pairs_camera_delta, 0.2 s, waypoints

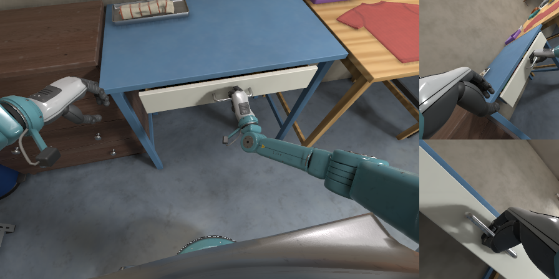R 84 -169 742, -18 -48 86, -10 -86 -50, 0, tips 14 40 123, 20 46 123, 5 45 122. L -255 -70 454, 12 16 98, -29 95 -12, 22, tips 15 -28 124, 21 -66 125, 4 -65 125. Base. Head -12 60. Camera 1255, 0 -50 -87

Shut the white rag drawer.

R: position x=-1 y=-7 z=+3 rotation rx=-0.2 ry=+0.1 rz=-0.1 thumb thumb_x=+5 thumb_y=+28 thumb_z=-13 index index_x=-1 index_y=-15 index_z=-8 middle middle_x=+0 middle_y=-4 middle_z=-2 | L: position x=+0 y=+0 z=+0 grip=+1 thumb thumb_x=+0 thumb_y=-1 thumb_z=+0 index index_x=+0 index_y=+0 index_z=+0 middle middle_x=+0 middle_y=+0 middle_z=+0 | base forward=+0 left=+0 turn_left=+0.0 | head pan=+0.1 tilt=-0.2
